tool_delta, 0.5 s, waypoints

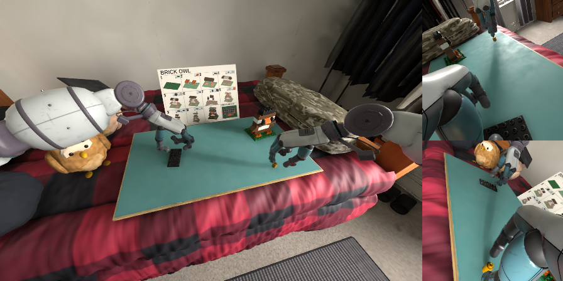R 258 412 336, -11 99 5, -93 -12 36, 14, tips 21 34 153, 23 82 154, 9 55 93. L -141 417 397, 3 99 -14, -99 1 -15, 32, tips 24 -22 136, 24 -94 138, 9 -55 93. Camera 481, 0 68 74, 100 0 0

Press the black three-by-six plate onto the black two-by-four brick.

R500500500500500500501t500500500i500500500m500500500 L501518520498502509499t500500500i500500500m500500500
